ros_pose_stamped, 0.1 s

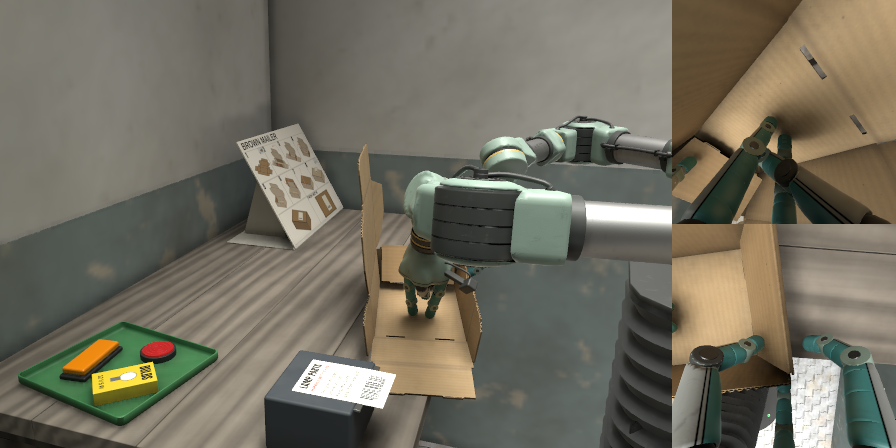R 536 -173 871, 33 7 -94, -27 -95 -17, 50, tips 0 -34 147, 28 16 147, -28 16 147. L 544 13 844, 12 -27 -95, -12 95 -29, 29, tips 0 -33 130, 13 -11 156, -16 -8 156. Base. Camera 277 908 1286, 42 -86 -29, -90 -44 0
right_pose: {position: {x: 0.5357, y: -0.1732, z: 0.8710}, orientation: {x: -0.974, y: 0.149, z: -0.159, w: 0.063}}
right_gripper: {position: 0.0502}
right_thumb: {thumb_x: 0.0000, thumb_y: -0.0339, thumb_z: 0.1467}
right_index: {index_x: 0.0284, index_y: 0.0163, index_z: 0.1469}
right_middle: {middle_x: -0.0282, middle_y: 0.0164, middle_z: 0.1465}
left_pose: {position: {x: 0.5442, y: 0.0135, z: 0.8440}, orientation: {x: -0.066, y: 0.986, z: -0.142, w: 0.050}}
left_gripper: {position: 0.0291}
left_thumb: {thumb_x: 0.0000, thumb_y: -0.0333, thumb_z: 0.1304}
left_index: {index_x: 0.0129, index_y: -0.0105, index_z: 0.1557}
left_middle: {middle_x: -0.0158, middle_y: -0.0081, middle_z: 0.1557}
base: {forward: 0.0000, left: 0.0000, turn_left: 0.000}

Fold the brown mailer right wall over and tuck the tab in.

right_pose: {position: {x: 0.5398, y: -0.1746, z: 0.8718}, orientation: {x: -0.978, y: 0.080, z: -0.182, w: 0.060}}
right_gripper: {position: 0.0497}
right_thumb: {thumb_x: 0.0000, thumb_y: -0.0323, thumb_z: 0.1465}
right_index: {index_x: 0.0287, index_y: 0.0166, index_z: 0.1470}
right_middle: {middle_x: -0.0291, middle_y: 0.0163, middle_z: 0.1468}
left_pose: {position: {x: 0.5428, y: 0.0132, z: 0.8417}, orientation: {x: -0.064, y: 0.987, z: -0.140, w: 0.051}}
left_gripper: {position: 0.0303}
left_thumb: {thumb_x: 0.0000, thumb_y: -0.0335, thumb_z: 0.1306}
left_index: {index_x: 0.0159, index_y: -0.0105, index_z: 0.1557}
left_middle: {middle_x: -0.0156, middle_y: -0.0081, middle_z: 0.1557}
base: {forward: -0.0002, left: 0.0001, turn_left: 0.000}
